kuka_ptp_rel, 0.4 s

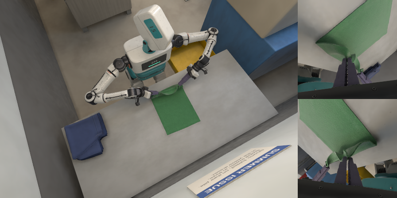R joints 70 67 -64 139 104 -58 123, 311 -64 919, 4 71 -71, -80 -40 -45, 6. L joints 42 81 -34 136 115 -61 107, 329 146 922, 10 -70 -70, 83 -32 45, 3. Torso joints 260. Base. Camera 736 -307 2154, -31 13 -94, 44 90 -2

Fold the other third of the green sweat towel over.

R: PTP_REL {A1 -1.71, A2 -1.08, A3 -2.49, A4 -2.45, A5 -6.68, A6 2.54, A7 8.72}
R: GRIP(7.3)
L: PTP_REL {A1 -0.45, A2 -3.42, A3 -3.05, A4 -1.24, A5 -9.30, A6 2.65, A7 11.60}
L: GRIP(0.0)
